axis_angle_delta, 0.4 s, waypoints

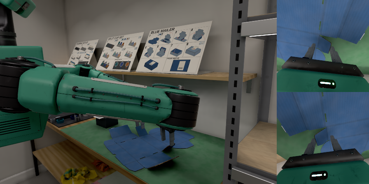R 650 -150 63, 10 4 -99, 3 100 4, 52. L 659 104 63, 10 -6 -99, 4 100 -5, 51. Base. Camera 73 -781 473, 54 82 -19, 83 -55 -3

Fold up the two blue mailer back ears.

right position: -0.2 -2.8 -3.6; rotation: 0.99 0.15 -0.01 1.2; gripper: 5.0
left position: 0.0 2.9 -3.6; rotation: -0.97 0.24 -0.04 1.1; gripper: 5.0
base: 0.0 0.0 0.0
